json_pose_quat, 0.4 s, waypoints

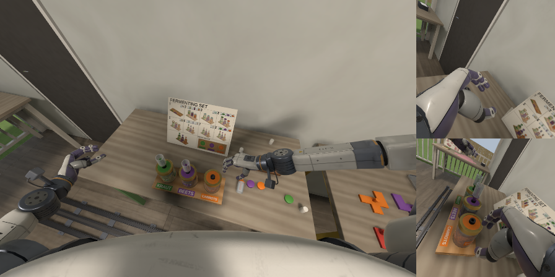R 384 -107 188, -6 31 -95, 50 83 24, 50, tips 15 14 124, 24 79 126, 6 79 125, -10 40 66, -21 39 60. L 438 460 275, 75 -57 -34, -60 -80 0, 45, tips 15 -17 125, 23 -77 125, 6 -76 125, -10 -40 66, -22 -39 60. Base. Head 0 52. Camera 125 0 769, 62 0 -79, 0 -100 0
{"right": {"position": [0.384, -0.107, 0.188], "rotation": [0.072, -0.253, -0.954, -0.146], "gripper": 0.050, "thumb": [0.015, 0.014, 0.124], "index": [0.024, 0.079, 0.126], "middle": [0.006, 0.079, 0.125], "ring": [-0.010, 0.040, 0.066], "little": [-0.021, 0.039, 0.060]}, "left": {"position": [0.438, 0.460, 0.275], "rotation": [0.182, 0.777, -0.261, 0.544], "gripper": 0.045, "thumb": [0.015, -0.017, 0.125], "index": [0.023, -0.077, 0.125], "middle": [0.006, -0.076, 0.125], "ring": [-0.010, -0.040, 0.066], "little": [-0.022, -0.039, 0.060]}, "base": [0.000, 0.000, 0.000], "head": [-0.002, 0.907]}

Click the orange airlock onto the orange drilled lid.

{"right": {"position": [0.371, -0.165, 0.130], "rotation": [-0.040, -0.180, -0.971, -0.155], "middle": [0.006, 0.080, 0.125], "little": [-0.021, 0.039, 0.059]}, "left": {"position": [0.437, 0.460, 0.275], "middle": [0.006, -0.077, 0.125], "ring": [-0.010, -0.040, 0.067], "little": [-0.021, -0.039, 0.060]}}
